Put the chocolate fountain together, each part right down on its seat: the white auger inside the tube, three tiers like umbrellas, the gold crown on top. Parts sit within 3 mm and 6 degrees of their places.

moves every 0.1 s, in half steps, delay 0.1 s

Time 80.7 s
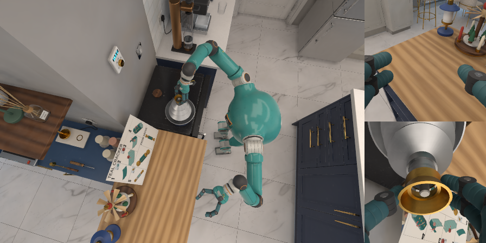C571 R487734367475594478553494416041t500469645i512525646m488530647e536706441 L518744213420533449447501585074t500546646i512455646m488455647e602784216

R500510500
R500510500
R500510500
R500510500
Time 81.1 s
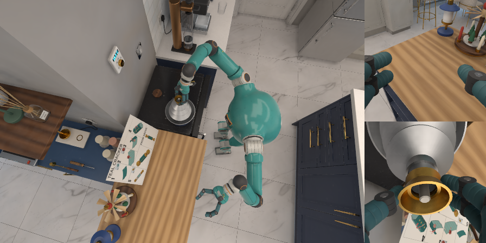C571 R487736367475594478553494415041t500469645i512525646m488530647e536707441 L518744213420533449447501585074t500546646i512455646m488455647e602784216

hold
R500504500
R500502500
hold
hold
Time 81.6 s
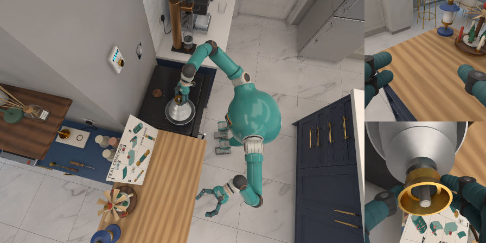C571 R487737367475594477553494415040t500470645i512524646m488529647e536708442 L518744213420533449447501585074t500546646i512455646m488455647e602784216

R500500500t500504499i500497499m500497499
R500498500t500499500i500499500m500499500
Rt500498500i500502500m500502500
R500498500t500497500i500503500m500503500
R502490501t500497500i500504500m500504500e508490500
R505480505t500493500i500511500m500508500
